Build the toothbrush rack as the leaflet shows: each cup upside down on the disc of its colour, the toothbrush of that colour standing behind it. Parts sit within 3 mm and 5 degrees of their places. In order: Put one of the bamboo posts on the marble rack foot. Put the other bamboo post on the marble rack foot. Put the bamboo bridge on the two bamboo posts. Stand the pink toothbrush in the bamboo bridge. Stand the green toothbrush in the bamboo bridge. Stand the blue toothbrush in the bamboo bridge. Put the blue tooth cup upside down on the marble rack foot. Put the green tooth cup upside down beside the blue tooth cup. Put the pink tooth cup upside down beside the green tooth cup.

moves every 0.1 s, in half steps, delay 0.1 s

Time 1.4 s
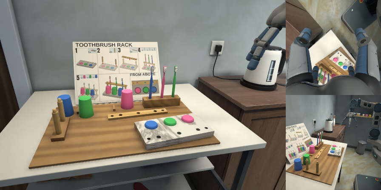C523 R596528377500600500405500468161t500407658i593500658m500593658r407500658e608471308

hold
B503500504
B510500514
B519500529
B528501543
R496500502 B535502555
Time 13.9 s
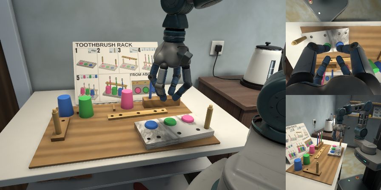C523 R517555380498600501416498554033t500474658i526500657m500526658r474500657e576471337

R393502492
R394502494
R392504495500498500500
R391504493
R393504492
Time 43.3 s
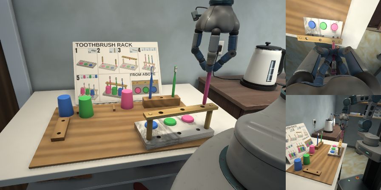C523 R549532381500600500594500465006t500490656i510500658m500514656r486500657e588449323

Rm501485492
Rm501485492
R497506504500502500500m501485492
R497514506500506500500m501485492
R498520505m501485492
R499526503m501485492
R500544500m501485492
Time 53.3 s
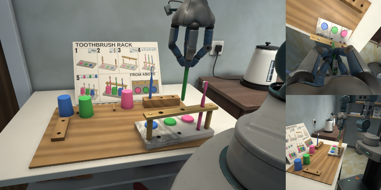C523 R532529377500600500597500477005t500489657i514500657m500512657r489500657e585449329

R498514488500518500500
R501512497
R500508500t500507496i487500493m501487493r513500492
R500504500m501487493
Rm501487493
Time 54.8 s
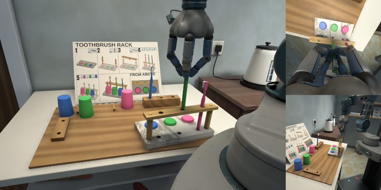C523 R531537375503600502596498471005t500488657i514500657m500512657r489500657e583449331

R500566500t500508496i486500493m501486493r514500492
R500572500t500509495i485500492m501485491r516500491
R500568500t500510494i483500490m501483490r517500490
R500552500t500511494i482500489m501482489r518500489
R500536500i482500490m501482490
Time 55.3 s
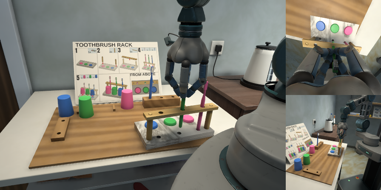C523 R531554375503600502596498471005t500489657i514500657m500512657r489500657e576449337

R500526500t500510495m501482490
R500520500
R500510500
hold
hold
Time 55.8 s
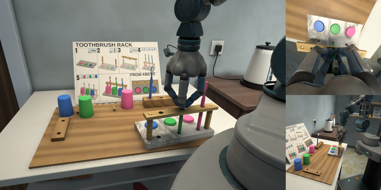C523 R531559375502600502596498471005t500489657i514500657m500512657r489500657e573449339

R500500500t500505497i491500495m500491495r509500495
Rt500500499i499500500m500501500r499500500
Rt500498500i502500500m500502500r498500500
Rt500496500i504500500m500504500r496500500
Rt500490500i510500499m500510499r489500499
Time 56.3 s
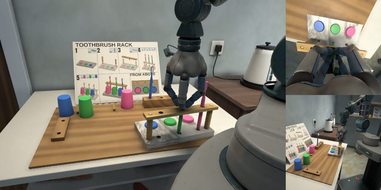C523 R531559375502600502596498471010t500486657i516500657m500515657r487500657e573449339

Rt500490501i510500500r489500500
Ri505500500m500506500r492500500
hold
Rr499500500
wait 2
R500476500t500494499i506500500m500506500r494500500
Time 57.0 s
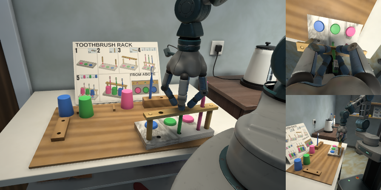C523 R531559375502600502596498471028t500476658i524500657m500523657r476500657e573449339

R500450500
R500422500500498500500t500496500
R497408506499490498500
R489414526497464499500
R483430548497436499500
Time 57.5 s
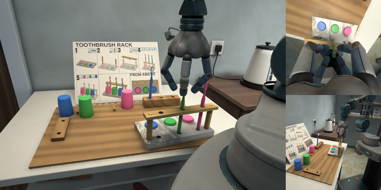C523 R531542376502600503597499477040t500471658i529500657m500529657r470500657e581449333

R479458562496418497500
R478482564498412496500
R476496565499410498500
R476500565499410498500
R476502565499410498500e463512550
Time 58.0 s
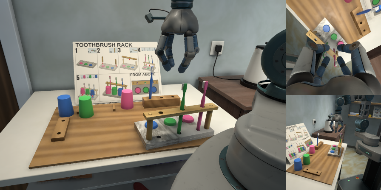C523 R525534392502600501586498551040t500471658i530500657m500529657r470500657e570449342

R476502565500410500500
R479502562498410501500
R475500564498410501500
R476502565500410500500
R480500563500410500500
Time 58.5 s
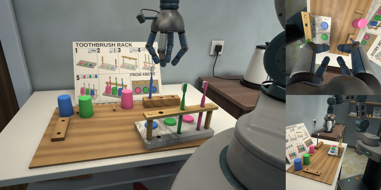C523 R518534410501600500519500598040t500471658i530500657m500529657r470500657e561453356

R478500564500410500500
R475504564501410502500
R477510563501410502500
R479520562500412500500
R480550554500426500500e472540549
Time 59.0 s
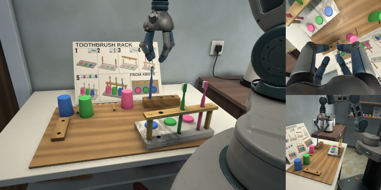C523 R512536427500600500439500580040t500471658i530500657m500529657r470500657e551459370

R484580541501442502500
R494596522503468501500
R498594505
R499576498
R501552497
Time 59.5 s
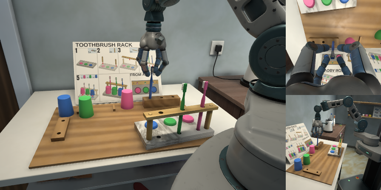C523 R509557434500600500416500554040t500471658i530500657m500529657r470500657e546468378

R501526497
R501508497500500500500
hold
hold
R501500502t500505500i496500500m500496500r505500500
hold
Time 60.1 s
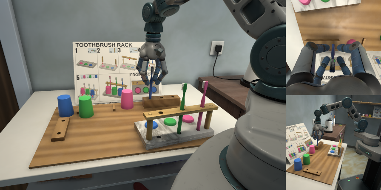C523 R510562434500600500416500554039t500471658i530500657m500529657r470500657e546469379

R503500501t500505500i496500500m500496500r505500500
Rt500505500i496500500m500496500r505500500
Rt500505500i496500500m500496500r505500500
Rt500505500i496500500m500496500r505500500
Rt500505500i496500500m500496500r505500500
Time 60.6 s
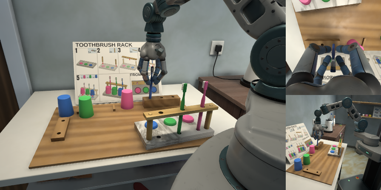C523 R510562434500600500416500554024t500480658i523500657m500523657r478500657e546469379

Rt500505500i496500500m500496500r505500500
Rt500506500i495500500m500496500r505500500
Rt500506500i495500500m500496500r505500500
Rt500506500i495500500m500496500r505500500
Rt500506500i495500500m500495500r505500500
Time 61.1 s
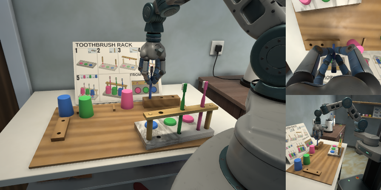C523 R510562434500600500416500554010t500488658i517500657m500517657r485500658e546469379

Rt500502500i495500500m500500501r505500500
Rt500500499i495500500m500501500r501500500
R500494500t500505498i497500499m500495498r504500498
R500474500t500510496i491500495m500488494r511500494
R500448500t500514493i484500490m500482491r518500490
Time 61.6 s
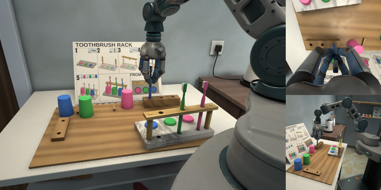C523 R510560434500600500416500554006t500491659i513500658m500516658r488500658e547468378

R499422498500502500500t500515491i482500488m500480489r520500488
R500410491500510500500i483500489
R501412472500534500500t500514492e519476467
R502424453500560500500i484500491e522472456
R504448441500576500500
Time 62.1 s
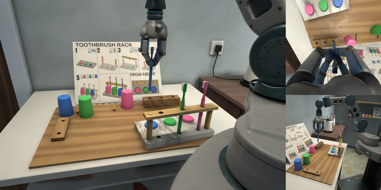C523 R510538429500600501431499573005t500492658i512500657m500515657r489500658e551461370

R503472435497584499500
R505486434497586499500
R505490434498586501500
R504492432498586501500
R504492432498586501500
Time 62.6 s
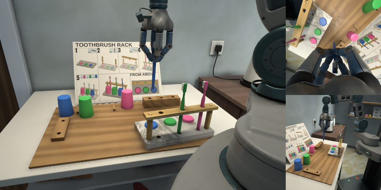C523 R512533411500600501503499600005t500492658i512500657m500515657r489500658e557453357

R503490435500588500500
R503490435497588499500
R502490433497586499500
R505490434498586501500
R504490432500586500500
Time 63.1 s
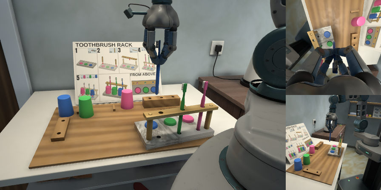C523 R513531393500600501575500566005t500492658i512500657m500515657r489500658e565450345

R504490432498586501500
R503492435498588501500
R504492436497586499500
R502494437497582499500
R502498444500572500500
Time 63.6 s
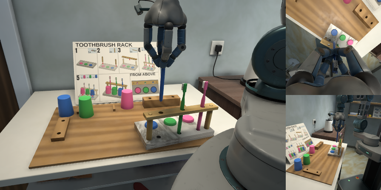C523 R514529375500600500600500493005t500492658i512500657m500515657r489500658e574449338

R503506460500554500500
R502512474497534499500
R500512488497516499500e499496498
R501510497e498496501
R498508501
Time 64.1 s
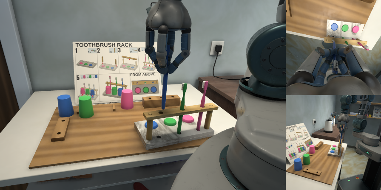C523 R514531369500600500594500465005t500492658i512500657m500515657r489500658e577449337

hold
R498502501
hold
hold
hold
